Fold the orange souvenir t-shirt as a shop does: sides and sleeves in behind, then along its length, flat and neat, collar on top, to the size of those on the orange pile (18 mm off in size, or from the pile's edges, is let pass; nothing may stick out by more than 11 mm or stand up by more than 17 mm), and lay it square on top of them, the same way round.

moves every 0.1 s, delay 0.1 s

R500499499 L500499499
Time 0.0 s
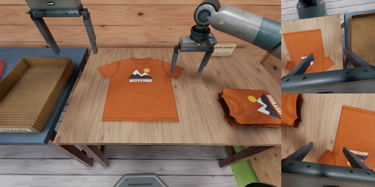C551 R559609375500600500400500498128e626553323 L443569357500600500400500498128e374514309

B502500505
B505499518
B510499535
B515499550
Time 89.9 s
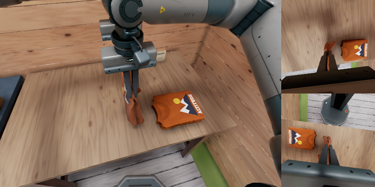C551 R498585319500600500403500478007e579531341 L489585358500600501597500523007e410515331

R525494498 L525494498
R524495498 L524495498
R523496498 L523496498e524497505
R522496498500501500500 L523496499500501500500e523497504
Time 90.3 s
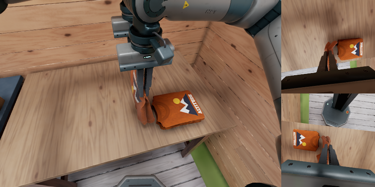C551 R507583319500600500402500478007e588531339 L499583357500600500598500522007e418514333

R521497499 L522497499
R520497499 L520497499
R518498499e521502494 L519498499
R515499499e518500494 L516499499
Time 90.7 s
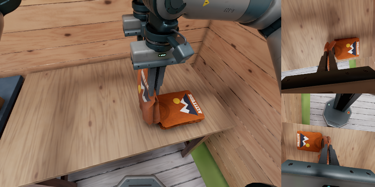C551 R515582319500600500402500479007e596531337 L507582357500600500598500521007e426513334

R509499499 L510499499
L504499499
hold
hold
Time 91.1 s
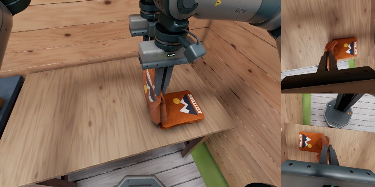C551 R518582319500600500402500479007e598531336 L510582357500600500598500521007e428513334

hold
R500499499500501500500
hold
L499499499
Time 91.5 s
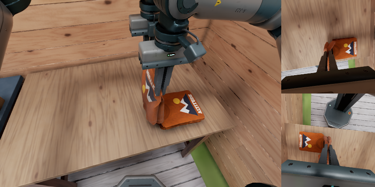C551 R518582319500600500402500480007e599531335 L510582357500600500598500521007e428513334

hold
hold
L498499499
R498499498 L497499499 B500500499
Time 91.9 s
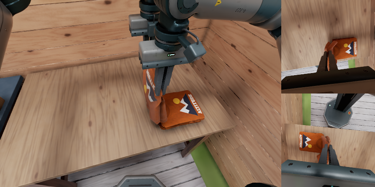C551 R518582319500600500402500480007e599531335 L510582358500600500598500521007e428513334

R497499498500499500500 L496499499 B500499498
R494499499 L494499498 B500499496
R493499499500498500500 L491499498500499500500 B501498494
R491499499 L489499498500498500500 B501498492
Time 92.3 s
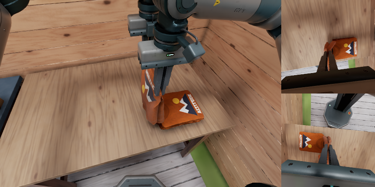C551 R517582319500600500402500479007e598531336 L508582357500600500598500521007e427513334

R489500499500498500500 L486499499500498500500 B501497491
R487500499500498500500 L484499498500497500500 B501497489
R485499498500497500500 L481499497500497500500 B501496488
R484499498500497501500 L479499497500497501500e482500496 B501496487
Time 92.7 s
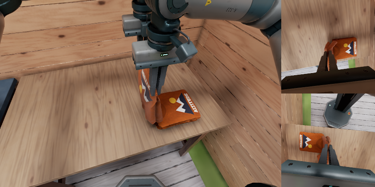C551 R513582319500600500403500476007e593531337 L503582357500600500597500524007e422513333

R482499498500496501500 L477499497500497501500e481499495 B501495485
R480499497501496500500 L475499496500496500500e479498494 B501495483
R479499497501496500500 L474499496500496500500 B501495482
R478499497500496500500 L472498495500496500500 B502494482
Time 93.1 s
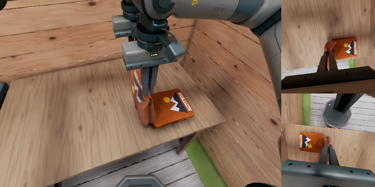C551 R506583318500600500404500472007e586530339 L495583356500600500596500529007e413513331

R476499496500495500500 L470499495500495500500 B502494481
R476499496500495500500 L469499494500495500500 B502494480
R475499496500495501500 L468499493500495501500 B502493478
R474499495500495501500 L467498492500495501500e471501487 B502493477
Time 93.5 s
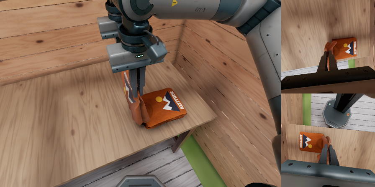C551 R497583317500600500406500466007e577530341 L484583355500600500594500534007e404513328

R474499494500494501500 L467499492500495501500e471501486 B501493477
R473499493500494500500 L466499491500494500500e469502484 B501493477
R472499493500494500500 L464499490500494500500e469503484 B502493477
R472499493500495500500 L465499489500494500500e470503483 B502493476
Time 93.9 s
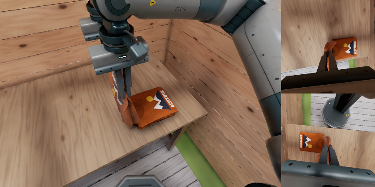C551 R487582316500600500409500459007e566530342 L471582352500600501591500541007e392513322

R472499493500495501500 L465499489499495500500 B502493476
R473500491500494501500 L466499488499494501500 B502493476
R474499491501494501500 L466499487500494501500 B502492476
R474499490501494500500 L467499487500494501500 B502492476
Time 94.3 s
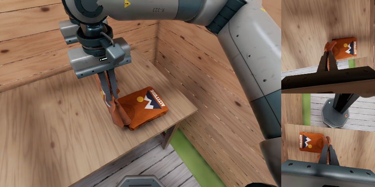C551 R477582313500600500412500453007e556529341 L458582349500600500588500548007e381515315

R475499490500495500500 L468499486500495500500 B502493477
R475499490500494500500 L468498486500495500500e473504477 B502493477
R475499490500494500500 L468499486500495500500e474504476 B502493478
R476499489500495501500 L470499485500495501500 B502494478
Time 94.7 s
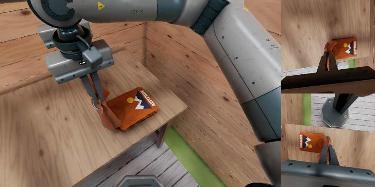C551 R467583311500600500416500446007e545529340 L446582344500600500584499554007e370517306

R478499489500495501500 L472499485499495501500 B502494479
R479499490500496501500 L474498486500495501500 B501494480
R480499490500496500500 L475498487500495500500 B501494481
R482499490500496500500 L477498486500496500500 B501495482
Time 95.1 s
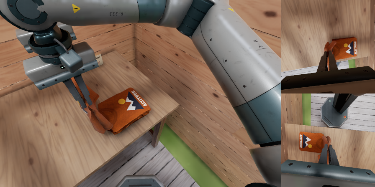C551 R459582307500600500419500441007e537529338 L436582339500600500581500559007e362519298

R483499490500496500500 L478499487500496500500 B502495484
R484499491500496501500 L480499488500497501500 B502495485
R486499491500496501500 L482499489500497501500 B501496486
R488499492500497501500 L485499489500497501500e489503484 B501496487
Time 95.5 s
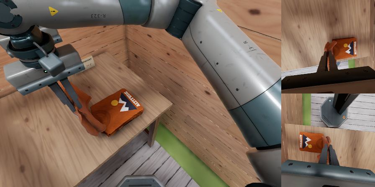C551 R452582304500600500422500437007e530529336 L427582335500600500578500563007e356522291

R489499492501497500500 L487499489500497500500 B501497489
R491499493 L489499491 B501497491
R492499494500498500500 L490499493499498500500 B500498493
R494499495 L492499494 B500498494
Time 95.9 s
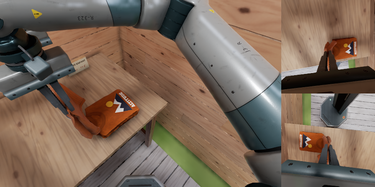C551 R448582302500600500424500435007e525528335 L422582332500600500576500565007e352523285

R497499496 L495499495 B500499495
R499499497 L498499496 B501499497
R500499498
L500499499
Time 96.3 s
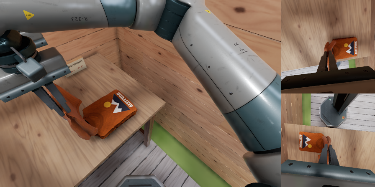C551 R447582301500600500425500434007e523528335 L420582331500600500575500566007e351524284

hold
L500498498501499500500
hold
hold
